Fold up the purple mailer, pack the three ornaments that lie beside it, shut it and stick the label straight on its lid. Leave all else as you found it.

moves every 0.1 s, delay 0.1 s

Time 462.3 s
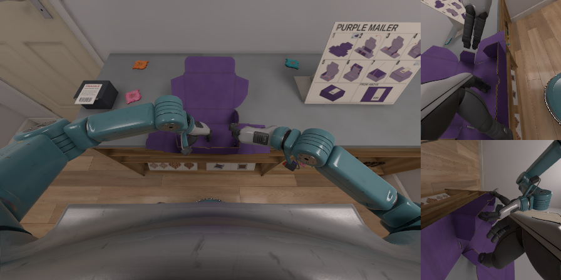C563 R527607316494564577400495496037t515521624i521573625m504572625e611588240 L485622306477596484424472441096t517507623i521395624m505394625e406575287 E500563

R497522523 L497511501496504503500t494499500
R499525524 L498511501495504503500m501483497
R500523523 L498511501495503503500m500483497
R500515515
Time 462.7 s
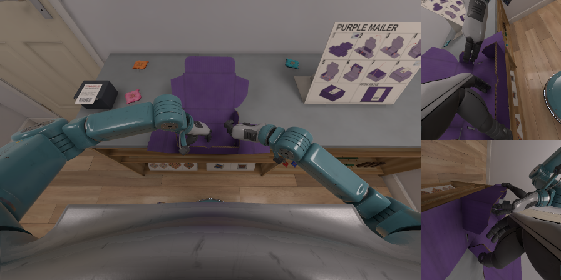C563 R526614325498560580400500498037t515521624i521573625m504572625e604593243 L485622307477596485422473443096t517507623i521395624m505394625e406575287 E500563

Lt494498500
hold
Lt494498500
hold
Rt500502500i500499500m500498500 Lt494498500
R500501502t500505500i500495500m500495500
Rt500505500
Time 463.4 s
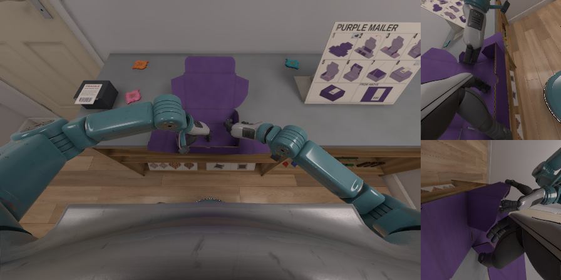C563 R526618328498560580400500498036t515521624i521573625m504572625e603594245 L485622307477596485422473444096t516508623i521395624m504394625e406575287 E500563

Rt500504500i500495500m500495500 Lt494498500
Rt500504500i500495500m500495500
Ri500495500m500495500 Lt493498500
Rt500504500i500495500m500495500
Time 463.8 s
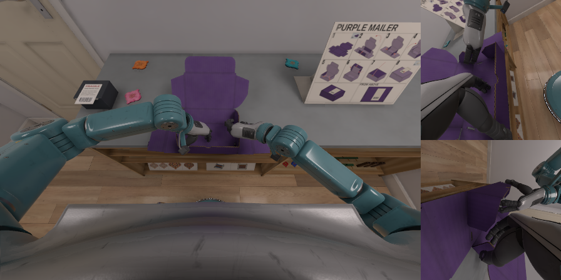C563 R526618328498560580400500498024t515527624i521566625m504566625e603594245 L485622307477596485422473444096t516508623i521395624m504394625e406575287 E500563

Rt500504500i500495500m500495500
Rt500504500i500495500m500495500
Rt500504500i500495500m500495500
Rt499504500i500495500m500495500
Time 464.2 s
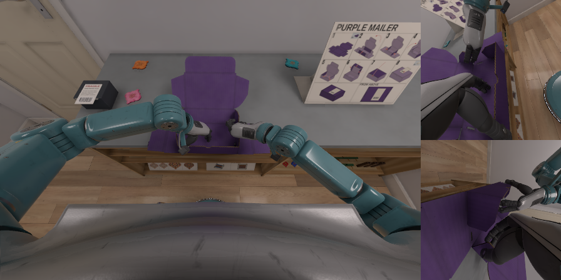C563 R526618328498560580400500498014t516531624i521560625m504559625e603594245 L485622307477596485422473444096t515508623i521395624m504394625e406575287 E500563

Rt499504500i500495500m500495500
Rt500504500i500494500m500494500 Lt495498499
Rt500505500i500495500
Rt500505500 Lt495498500
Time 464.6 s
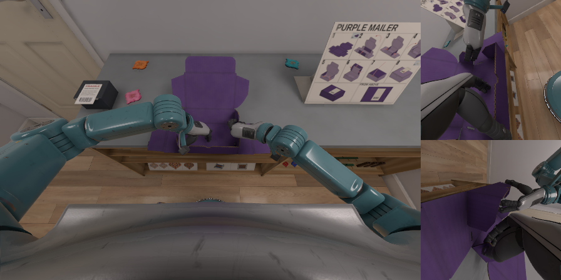C563 R526618328498560580400500498004t515535624i521555626m504554626e603594245 L485622307477596485422473444096t515508623i521395624m504393625e406575287 E500563

Rt501508497i499494497m500497498 Lt495500500
Rt502519492i499487494m501493496 L498511500495501504500
Rt504529486i498481490m501490494 Lt496499499m500483496
Rt504529486m501490494
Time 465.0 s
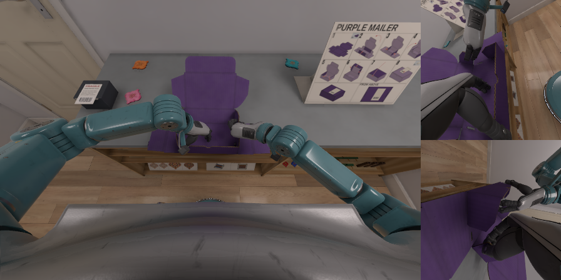C563 R526618328498560580400500498000t515538624i521551625m504551625e603594245 L485622307477596485422473444096t515508623i521395624m504393625e406575287 E500563

Ri497481490m501489494
Lt496500500
R500503498 Lt497500500
R500506494 Lm501483497
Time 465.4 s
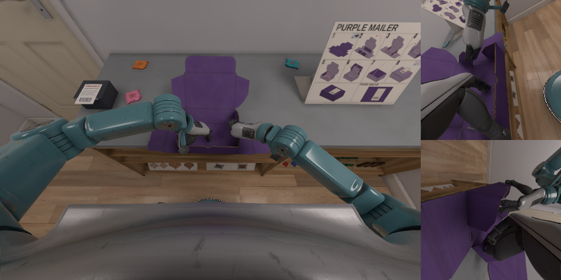C563 R526618328498560580400500498000t516539624i522551625m506551625e603594245 L485622307477596485421473445096t514507623i521395624m504393625e406575287 E500563

R500509492
R500510492
R500512493 Lt497499500
R500513493
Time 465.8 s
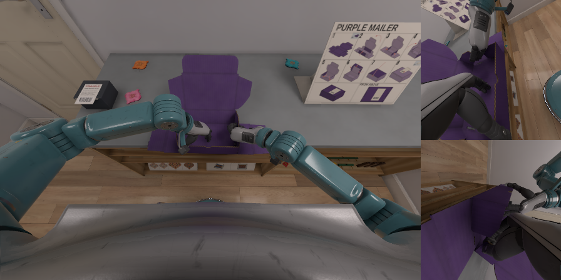C563 R525620325498559580400500498000t515539624i522551625m506550625e603594242 L485622307477596485421473445096t515507623i521395624m504393625e406575287 E500563

R500514494 Lt498499500
R501514495 Lm501484497
R501513497 L498511500
R501511499 Lt498500500
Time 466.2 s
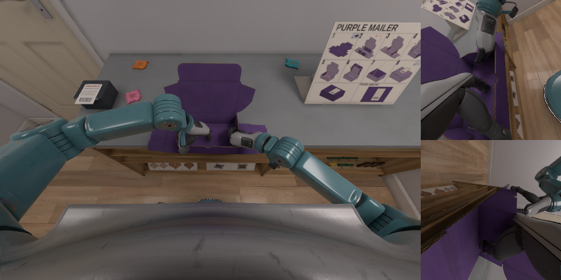C563 R525624323498559581400500498000t515539624i522550625m506550624e603595239 L485622307477596485421473445096t515507623i521395624m504393625e406575287 E500563

R501511500
R502513500 Lm500484497
hold
hold
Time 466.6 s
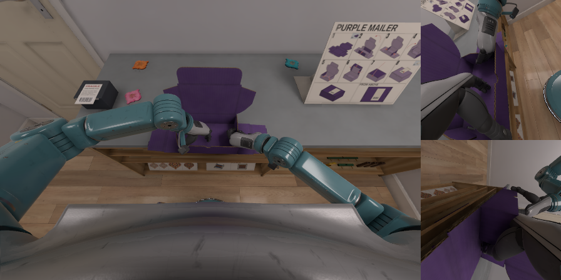C563 R525625323497561580400499498000t515538624i522550625m506550624e603595239 L485622307477596485421473445096t515508623i521395624m504393625e406575287 E500563

Lm500485497
R502511501
hold
Lt498499500
L500508500496495504500
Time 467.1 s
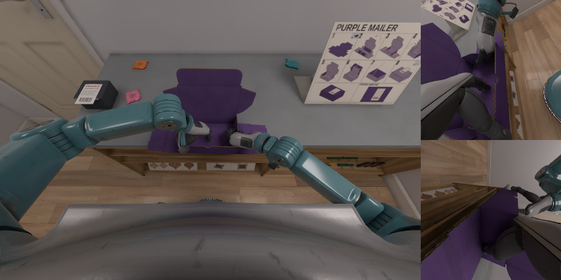C563 R525625323498562579400499498000t515538624i522550625m506550624e603595240 L485622307477596485421473445096t515508623i521395624m504393625e406575287 E500563

L503506498495487504500
L505503498495483503500t499500500
L506499498496482503500t501504501m499486497
L504486499497488502500t501505500m499489497
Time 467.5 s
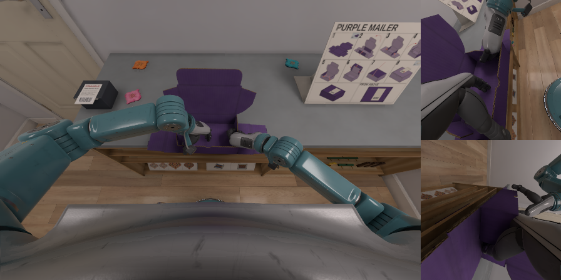C563 R525625322498562579400499498000t515538624i522550625m506550624e603595240 L486621306479596479432471432096t514507623i521395624m505388625e408576287 E500563

L502470499498495502500m499496498
L501459500t501502500m499509502
L501458500m500513503
L500471501m500511502
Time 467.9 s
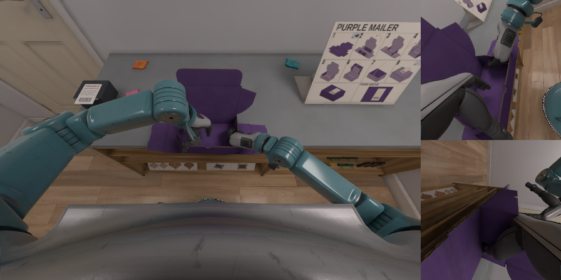C563 R525625322497562579400499498000t515538624i522550625m506550624e603595239 L487608305479595476438469428096t515513623i521395624m504385624e411573290 E500563

Lm500506501
L500499501
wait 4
L501501501
hold
L501500501
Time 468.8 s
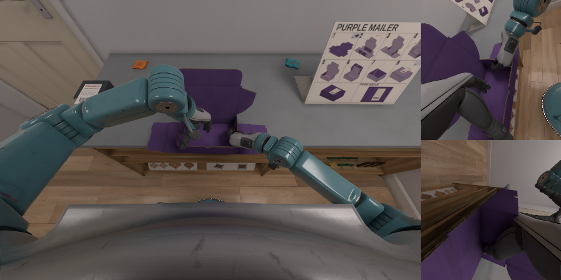C563 R525625322497562579400499498000t515538624i522550625m506550624e603595239 L487603305479595476438468428096t515512623i521395624m504393625e412570293 E500563

hold
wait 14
L487495501503504494500t500491501i500509501m500505500
L474489501507508489500t500486501i500515501m500510500e454493480
L466486501509509487500t500485501i500516501m500512500
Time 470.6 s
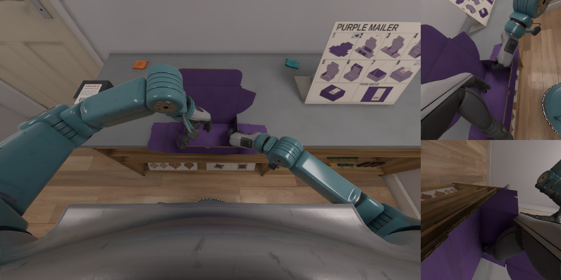C563 R525625322497562579400499498000t515538624i522550625m506550624e603595239 L485602305481596478436471429096t515510623i521397624m504394625e409570291 E500563

L467486502509510487500t500487500i500514500m500512500
L467487503508510487500t500494500i500506500m500512500
L467488503508510487500t500494500i500505500m500511500
L467489502508510487500t500495500i500503500m500501500
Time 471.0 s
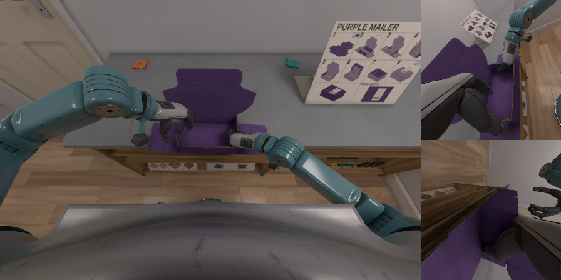C563 R525625322497562579400499498000t515538624i522550625m506550624e603595239 L472596306498600492423493437066t515494624i521415625m504410625e386565277 E500563

L467491501508509487500t500485500i500510500m500501500
L467497500508508486500t500499500i500501500m500501500
L468503499508507486500t500491499i500506499m500507499
L471508499508505487500t500505500i500496500m500503500
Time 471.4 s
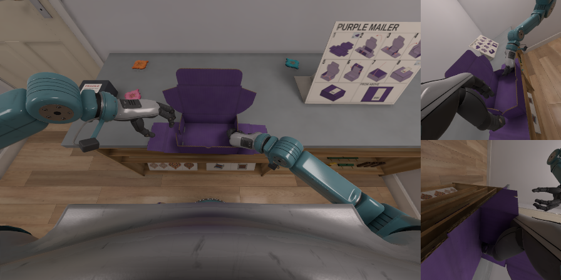C563 R525625322497562579400499498000t515538624i522550625m506550624e603595239 L459592306517598503416516448051t515484624i521422625m504414625e369553255 E500563

L476511498507504488500
L479513498506503489500
L483511499504501492500
L488509499503501495500
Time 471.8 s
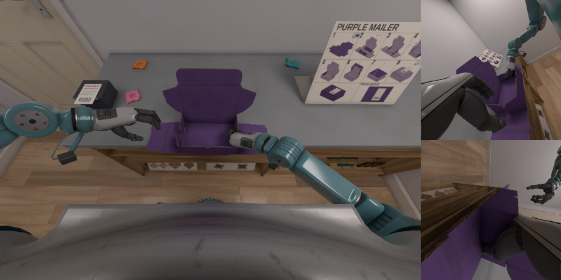C563 R525625322497562579400499498000t515538624i522550625m506550624e603595239 L449596305535593511418536456055t515488624i521418625m504417625e364542241 E500563

L491507499502501496500
L492507499502501496500
L492507499502501496500
L492508499502501496500
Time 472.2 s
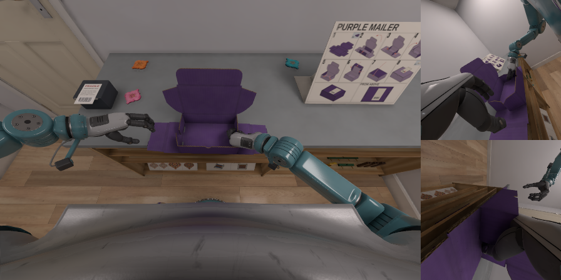C563 R525625322497562579400499498000t515538624i522550625m506550624e603595239 L444599305541590515420543458056t515489624i521418625m504417625e363539239 E500563

L492508499502501496500
L494507499502501495500
L496506500502501495500e499509497
L496507499502501496500e500515492
